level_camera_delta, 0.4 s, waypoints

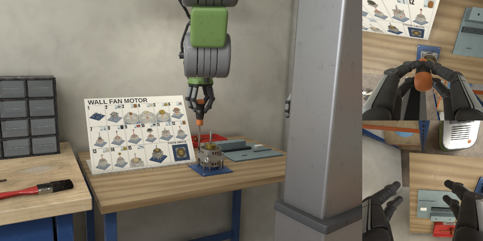R 492 215 1298, 0 100 0, -87 -1 -49, 90, tips 18 -53 146, 18 53 147, -18 53 147, -18 -53 147. L 74 188 1222, 0 100 0, 87 0 49, 7, tips 19 12 146, 18 -11 146, -18 -10 146, -18 12 146. Base. Camera 423, 0 19 98, 100 -1 0

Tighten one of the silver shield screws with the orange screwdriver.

R500500500500500500501t500500500i500500500m500501500r500500500 L500496500500584499493t499490496i503517492m502517492r502479489 B500500500
